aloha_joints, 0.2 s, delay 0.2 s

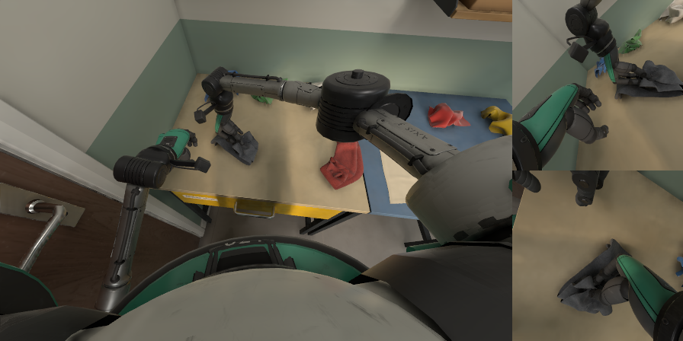R joints 77 1 -94 51 78 -81 -5, 489 0 816, -36 -57 -74, 40 63 -67, 3, tips 15 32 126, 23 49 125, 5 52 126, -13 48 122, -28 49 109. L joints -11 13 -14 136 -3 -66 15, 419 142 883, 26 -3 -97, -96 10 -26, 41, tips 15 -19 124, 21 -75 125, 4 -75 125, -13 -75 122, -28 -77 109. Torso joints 285. Base. Head -8 57. Camera 103 -9 1321, 46 -7 -88, -13 -99 1
[-0.195, 0.229, -0.242, 2.372, -0.061, -1.157, 0.262, 0.43, 0.015, -0.019, 0.124, 0.021, -0.075, 0.125, 0.004, -0.075, 0.125, -0.013, -0.075, 0.122, -0.028, -0.077, 0.109, 1.350, 0.018, -1.640, 0.896, 1.368, -1.411, -0.096, 0.04, 0.015, 0.032, 0.126, 0.023, 0.049, 0.125, 0.005, 0.052, 0.126, -0.013, 0.048, 0.122, -0.028, 0.049, 0.109, 0.285, 0.000, 0.000, 0.000, -0.132, 1.001]

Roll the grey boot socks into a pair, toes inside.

[-0.194, 0.229, -0.244, 2.372, -0.063, -1.158, 0.262, 0.43, 0.015, -0.019, 0.124, 0.021, -0.075, 0.125, 0.004, -0.075, 0.125, -0.013, -0.076, 0.122, -0.028, -0.077, 0.109, 1.352, 0.084, -1.636, 0.998, 1.359, -1.361, -0.060, 0.00, 0.016, 0.053, 0.120, 0.020, 0.043, 0.122, 0.005, 0.048, 0.124, -0.012, 0.049, 0.122, -0.028, 0.051, 0.109, 0.285, 0.000, 0.000, 0.000, -0.132, 1.001]
